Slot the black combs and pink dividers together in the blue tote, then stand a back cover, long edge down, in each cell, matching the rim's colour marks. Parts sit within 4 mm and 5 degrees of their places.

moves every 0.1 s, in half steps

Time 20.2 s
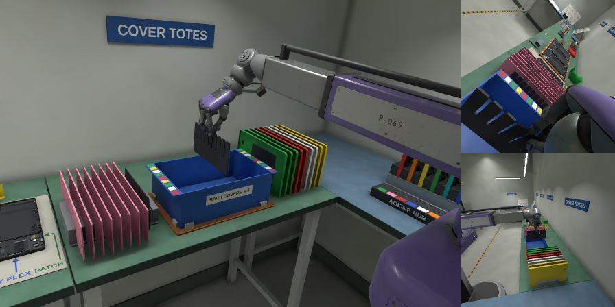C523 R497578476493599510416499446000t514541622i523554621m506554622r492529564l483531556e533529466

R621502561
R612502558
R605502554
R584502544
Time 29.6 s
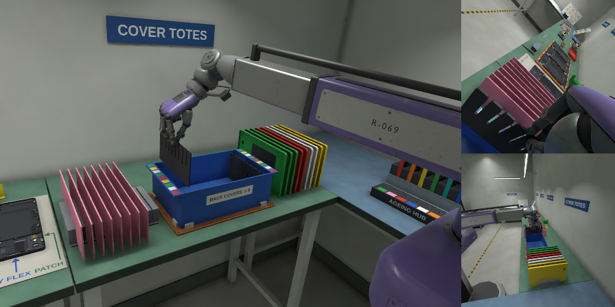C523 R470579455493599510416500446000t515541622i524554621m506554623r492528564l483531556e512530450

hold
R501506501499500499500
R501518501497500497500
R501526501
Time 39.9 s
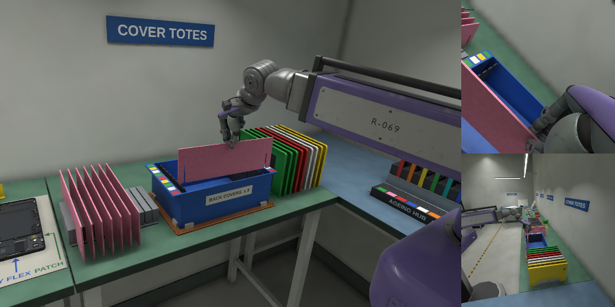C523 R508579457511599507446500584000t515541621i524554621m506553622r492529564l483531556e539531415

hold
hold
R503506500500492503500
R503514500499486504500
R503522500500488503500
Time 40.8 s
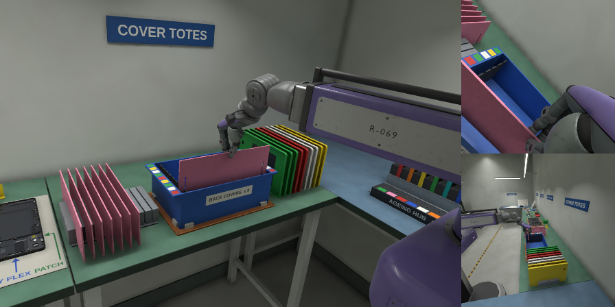C523 R508587457509599507440499580000t515541621i524554621m506553622r492529564l483531556e541537416

R503530500
R503522500
R503510500499500501500
hold
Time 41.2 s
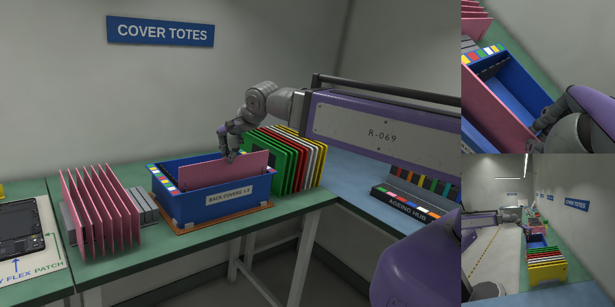C523 R508591457508599507440499580000t515541621i524554621m506553622r492529564l483531556e541540416

hold
R503506500499498499500
R503512500
R503518500499498499500
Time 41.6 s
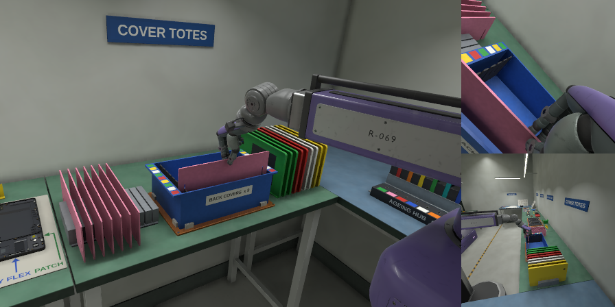C523 R508592457509599506439500579000t515541621i524555621m506553622r492529564l483531556e541541416

R504520501
R504524501
R503524500
R501522499
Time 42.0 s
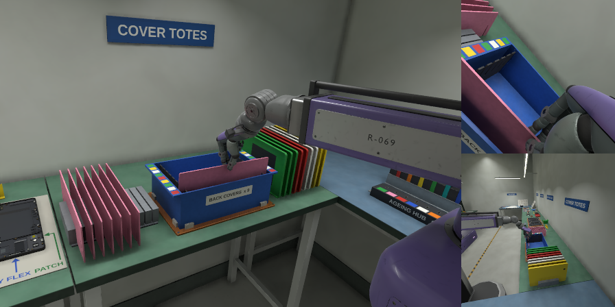C523 R508596457509599506439501579000t515541621i524555621m506553622r492529564l483531556e541544416

R501520499t500514494m499493497
hold
hold
hold
R501496501496500499500
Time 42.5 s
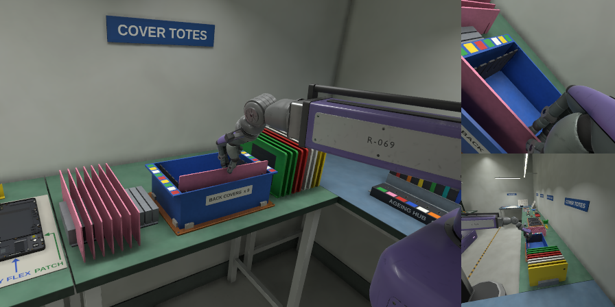C523 R508598457509599506439501579000t515541621i524555621m506553622r492529564l483531556e541546416

R501490501494500497500
R501486501493500496500
R500482500493500496500
R500482500493500496500
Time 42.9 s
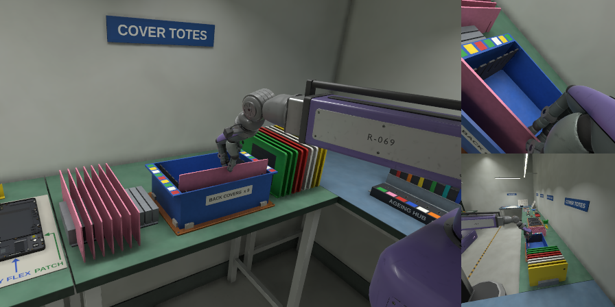C523 R508597457512599502439506579000t515541621i524555621m506553623r492529564l483531556e540544419

R501482501494500497500
hold
R504494501499500499500
hold
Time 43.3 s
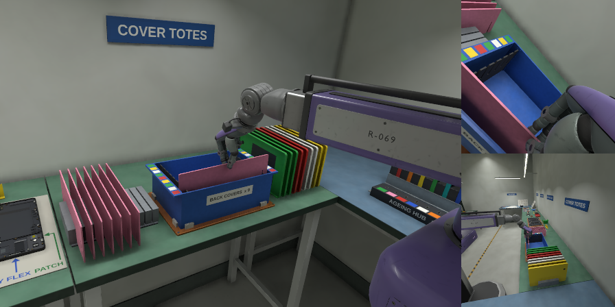C523 R508595457513599499439509579000t515541621i524555621m506553623r492529564l483531556e539541420

hold
R503492500
R503488500
R503482500501498501500
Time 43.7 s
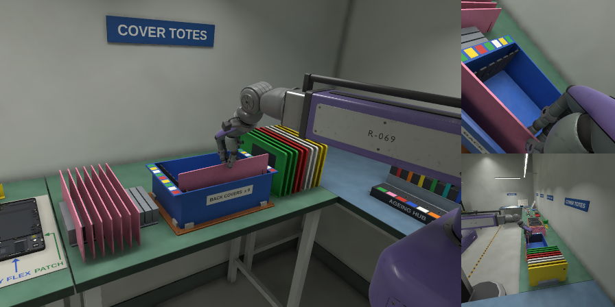C523 R508594457514599499439509579000t515541621i524555621m506553623r492529564l483531556e539541420

R504480501
R504478501
R503480500
R503480500501498501500
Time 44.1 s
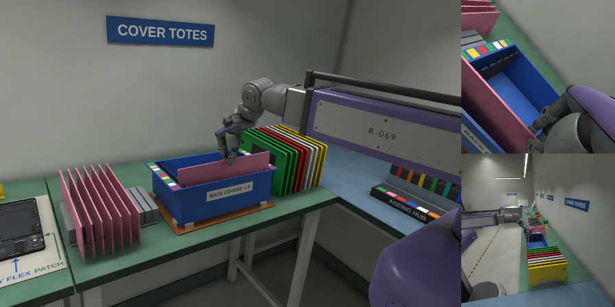C523 R508592457513599500439508578000t516541621i524556621m506554623r492529564l483531556e539539420

R504484499t499513494i498491497
hold
R503492497
Rt499512495m500491495
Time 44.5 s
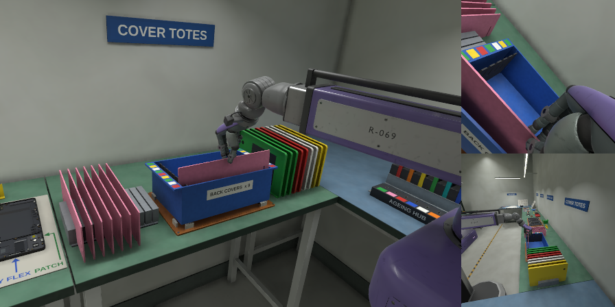C523 R508591457513599500438508578000t515541621i524556621m506554623r492529564l483531556e540538420

R503496497
R506500497500502500500
R507504496
R509506494500502500500
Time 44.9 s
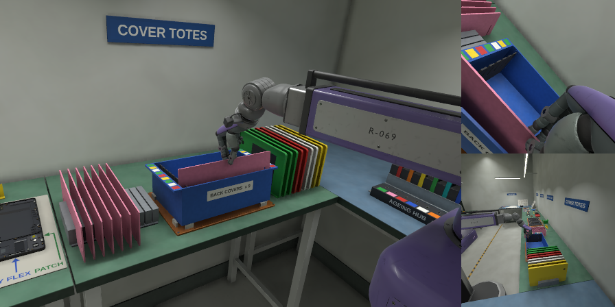C523 R508592457513599500439508579000t515541622i524555621m507553622r492529564l483531556e540539419

R506506494
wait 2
Rt499514494m499493496
hold
R503500500
R501500501
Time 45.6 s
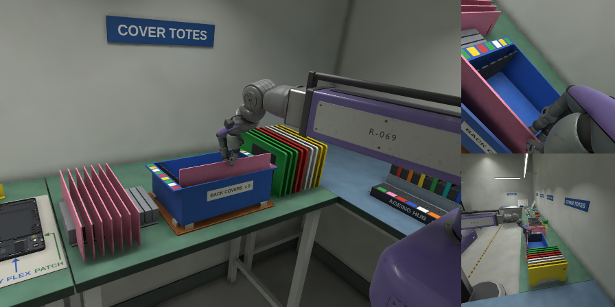C523 R509592456513599500439508579000t515541622i524555621m507553622r492529564l483531556e540540419

R500502506
R500502508
R500502508
R500502508
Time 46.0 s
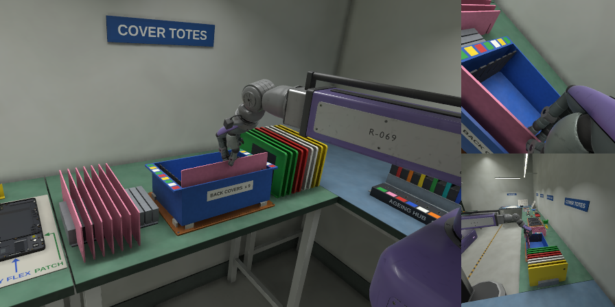C523 R508593457513599500439508579000t515541622i523554621m507554622r492529564l483531556e539540420

R498500507
R500498506
hold
hold
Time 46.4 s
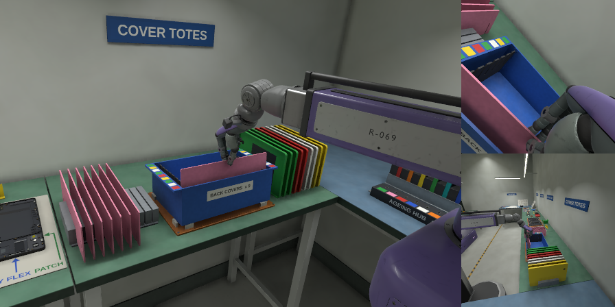C523 R508593458513599500439508579000t515541622i523554621m507554622r492529564l483531556e539540421

hold
R501498501500508500500
R500498503500512500500
R500498503501510501500
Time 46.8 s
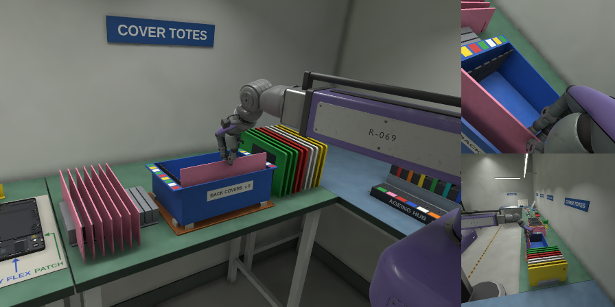C523 R508593459513599499442508581000t514541621i523554621m507554622r492529564l483531556e538540421

Rt501513494i498494498
hold
hold
R501498501500502500500
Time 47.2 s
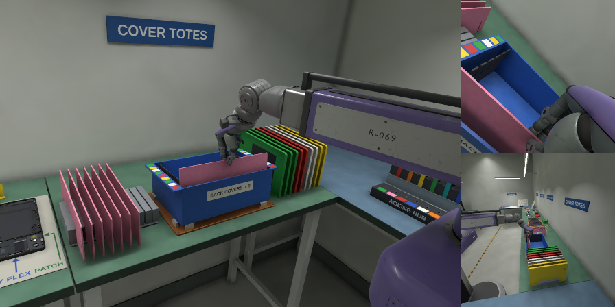C523 R508593459513599500444507582000t514541621i523554621m507554622r492529564l483531556e538540420

R500498503499504499500
R499500504500504500500
R499500504500504500500
hold
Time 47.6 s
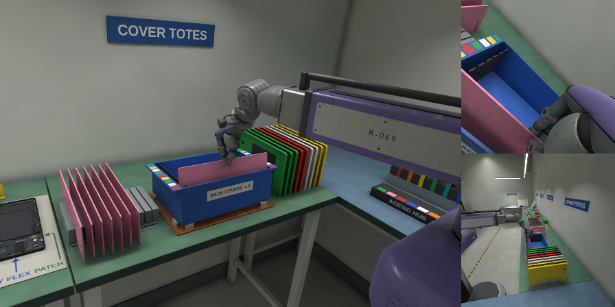C523 R507593459513599499446508584000t514541621i522554621m507554622r492529564l483531556e537540421

hold
hold
hold
R501498501500498500500
R501500501500494500500
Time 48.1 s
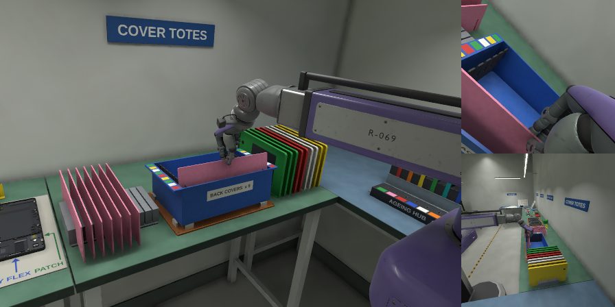C523 R507593460513599499446508584000t514541621i522554621m507554622r492529564l483531556e536540421

R501504501
R503506500
R503510500
R503510500
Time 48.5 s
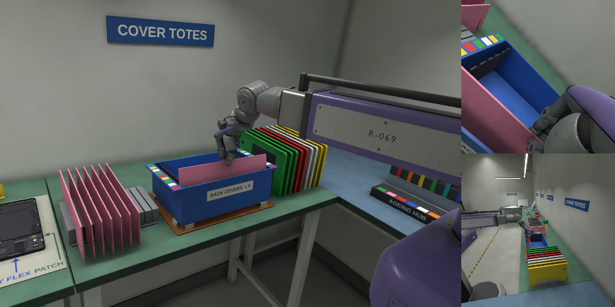C523 R507595460513599499444508583000t514541621i522554621m507554622r492529564l483531556e537541421

R501508499
hold
hold
R501504499
R501508496t502513495i500494498m498491496
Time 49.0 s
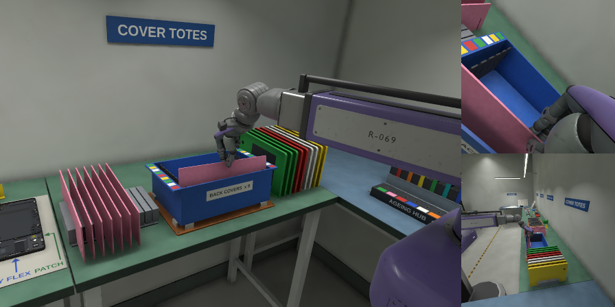C523 R507595460513599499444508583000t514541621i522554621m507554622r492529564l483531556e537542421

R501510496
R503512494
R503512494
R504512496
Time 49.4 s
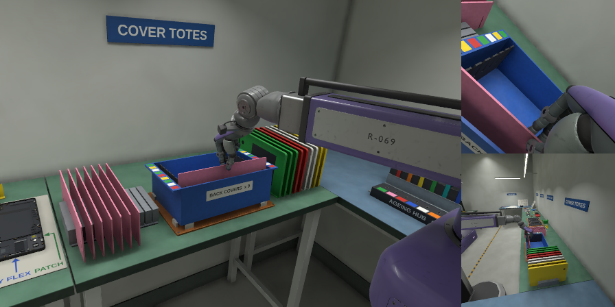C523 R507597459513599499444508583000t514541621i524554621m505554622r492529564l483531556e537543421

R504512496
R504510496
R504510496
R506512497
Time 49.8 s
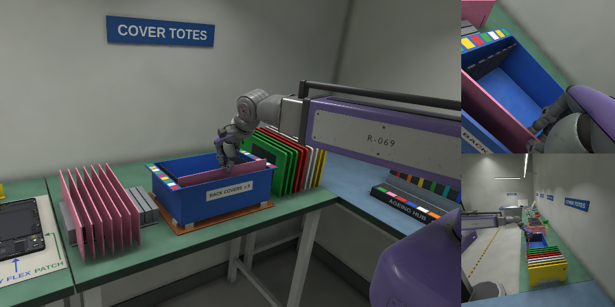C523 R507599458513599499444508583000t515540621i524554621m505553622r492529564l483531556e537545420

R506510497
hold
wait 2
R503502500
R501502504
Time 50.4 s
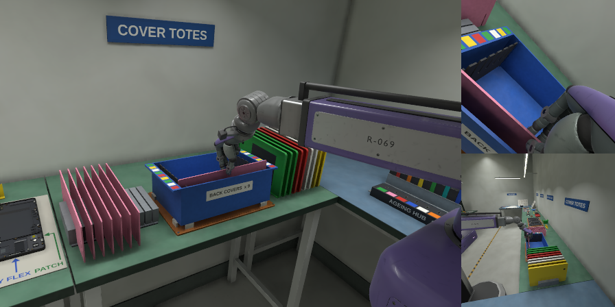C523 R507600458513599499444508583000t515540621i524554621m505553622r492529564l483531556e537546419

R500500506
R498500507
R498500507
R498500507501500501500
